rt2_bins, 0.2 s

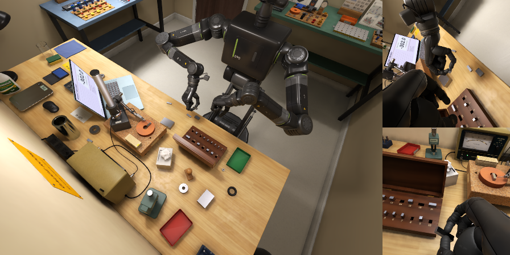R 392 -91 896, 1 47 -88, 98 -18 -9, 0, tips 18 35 106, 19 55 108, 7 45 63, -10 42 56, -22 42 51. L 399 55 988, 23 0 -97, 8 100 2, 9, tips 15 -30 124, 15 -64 126, 7 -43 74, -10 -40 66, -21 -39 60. Base. Camera 943 254 1712, -45 -30 -84, -60 80 4

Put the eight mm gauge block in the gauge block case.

0 127 141 133 140 136 104 255 128 128 128 128 128 128 128 128 128 128 128 128 128 128 128 126 126 133 130 129 126 231 128 128 128 128 128 128 128 128 128 128 128 128 128 128 128 128 128 128
